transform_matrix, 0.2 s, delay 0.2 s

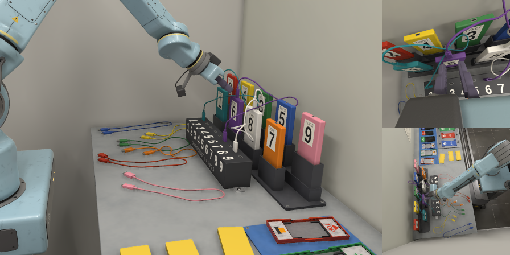R 643 266 989, 77 0 -63, -1 -100 -1, 21. Base. Camera 254 -732 1212, 27 91 -31, 96 -27 3
matrix: 0.632 -0.010 0.775 0.643 -0.013 -1.000 -0.003 0.266 0.775 -0.008 -0.632 0.989; gripper: 0.021
base: 0.000 0.000 0.000

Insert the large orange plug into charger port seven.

matrix: 0.695 -0.008 0.719 0.614 -0.010 -1.000 -0.001 0.266 0.719 -0.006 -0.695 1.005
